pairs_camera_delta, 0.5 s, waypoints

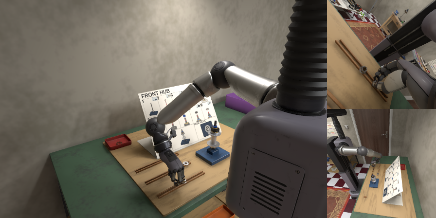R 42 252 729, 1 93 37, 62 29 -73, 10, tips 13 26 104, 20 51 106, 5 48 105, -8 34 51. Base. Camera 549, -1 -93 -37

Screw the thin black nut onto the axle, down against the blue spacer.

position x=+54 y=-101 z=+25 rotation rx=-0.1 ry=-1.2 rz=-0.7 grip=-10 thumb thumb_x=+1 thumb_y=+8 thumb_z=-2 index index_x=-1 index_y=-5 index_z=-1 middle middle_x=+0 middle_y=-3 middle_z=-1 ring ring_x=+0 ring_y=+1 ring_z=-2 | base forward=+0 left=+0 turn_left=+0.0
